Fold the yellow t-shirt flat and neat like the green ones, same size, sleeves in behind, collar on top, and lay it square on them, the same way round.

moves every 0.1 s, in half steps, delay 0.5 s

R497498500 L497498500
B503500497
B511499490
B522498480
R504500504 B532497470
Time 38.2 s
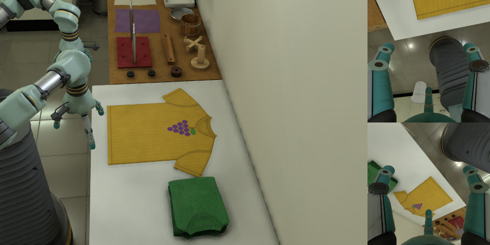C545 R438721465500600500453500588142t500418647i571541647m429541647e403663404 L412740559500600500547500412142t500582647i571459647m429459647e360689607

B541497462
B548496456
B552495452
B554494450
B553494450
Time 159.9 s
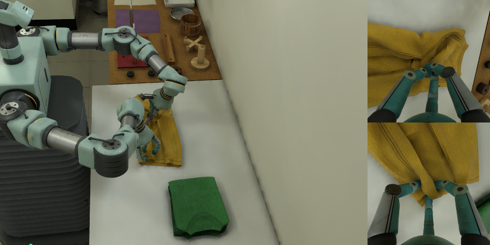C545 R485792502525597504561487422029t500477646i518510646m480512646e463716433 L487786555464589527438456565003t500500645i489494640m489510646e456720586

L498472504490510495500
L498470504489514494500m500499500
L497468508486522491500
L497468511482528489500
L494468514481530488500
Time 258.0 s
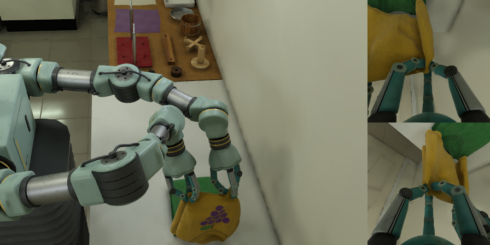C545 R520734415530589464591485538006t500495646i513507644m489507648e479658373 L552734421531585458570509571006t500504647i513494644m490491647e470685478

hold
hold
hold
hold
L491498505
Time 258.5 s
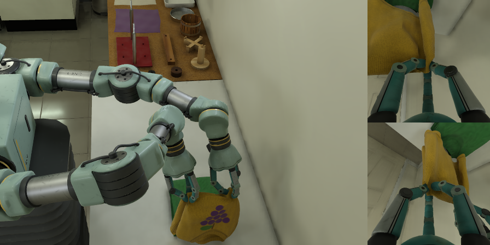C545 R519734415529589464592484536006t500495646i513507644m489507648e479658373 L552734421531585458562515577006t500504647i513494644m490491647e470685477

R496496504
L491498505
hold
hold
hold
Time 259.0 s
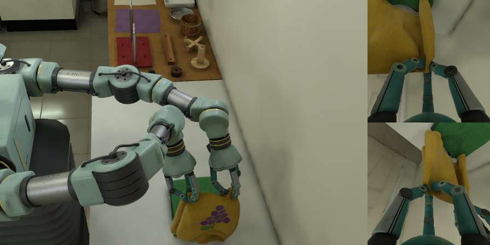C545 R519734415529589464592484536006t500495646i513507644m489507648e479658373 L552734421531585458562516577006t500504647i513494644m490491647e470685478

hold
R497496500
R495498491 L489498494499498499500
R492498483 L486500485499496499500
R491500478 L487502480497494500500
R492500477 L488502478496492498500
R491502478 L487504480496492498500
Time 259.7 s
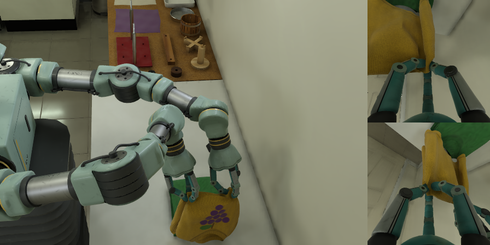C545 R519734415529589464592484536006t500495646i513507644m489507648e479658374 L552734421531585458562516577006t500504647i513494644m490491647e470685478

R492504480 L487506482497494497500
R492506486 L489508485496494498500
R493506487 L489510488496494498500
R493510493 L490512493
R495512494 L490514495
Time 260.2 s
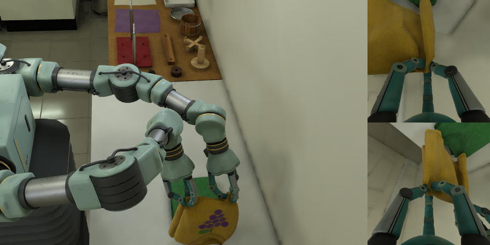C545 R518735410530589464592484536006t500495646i513507644m489507648e478658369 L551735416534584457558517580005t500504647i513494644m490491647e470685479

R496514498 L494514500
R497514500 L494516503
R498514504 L497514506
R500512508 L497512508
R502510511 L501510513
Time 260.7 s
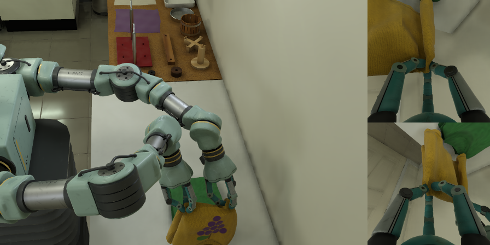C545 R517737407530589464592484536006t500495646i513507644m489507648e478659366 L550738413536583457556518581005t500504647i513494644m490491647e470686480

R505506514 L504508516501498499500
R509504516 L506504519
R509502519 L506500519
R510500520 L506498521501500499500
R508498523 L506496524
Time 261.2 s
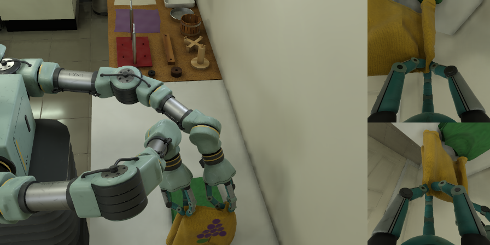C545 R518741408529589464592484536006t500495646i513507644m489507648e480662367 L550742414536583457556518581005t500504647i513494644m490491647e471688480

R507496526 L506494527503500497500
R506496527 L503494530
R503496527e509514527 L499496531503500500500
R500496530 L496496531501502501500
R496498531499500501500 L493496531501502504500
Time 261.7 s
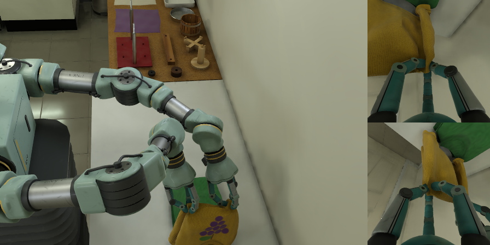C545 R520742412529589464592484536006t500495646i513507644m489507648e481663372 L553743418537583458555516582005t500504647i513494644m490491647e471690480

R493500531500500503500 L492498532503504503500
R492500532500500503500 L489500535503504503500
R492502532500500503500 L486502535503504503500
R490504534 L486502535503504503500
R489506532500502503500 L487504533501504501500
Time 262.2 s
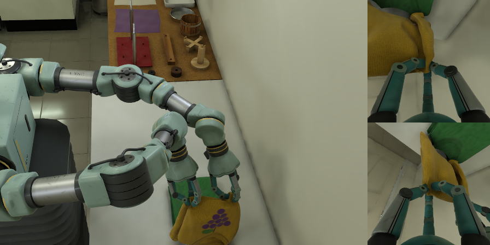C545 R522742418529589464592484536006t500495646i513507644m489507648e482664377 L554743424536584459556515581005t500504647i513494644m490491647e471689484

R489508532500502503500 L487506533501506501500
R490508531500502503500 L487510533503508500500
R492510532500500503500 L487510531503510500500
R492510532500500503500 L487512531503510500500
R490512531500500503500 L490510531501508499500
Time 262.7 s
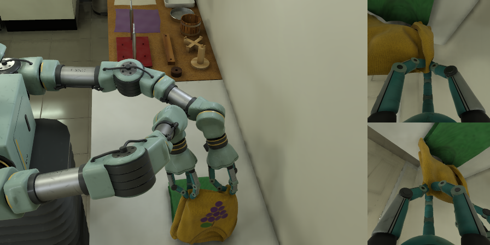C545 R520743425527589464592487536006t500495646i513507644m489507648e482665384 L553744432533585460558515580005t500504647i513494644m490491647e471688491

R490512528500500503500 L490510531501508499500
R494508520 L492506521
hold
R499498501500500500500
hold
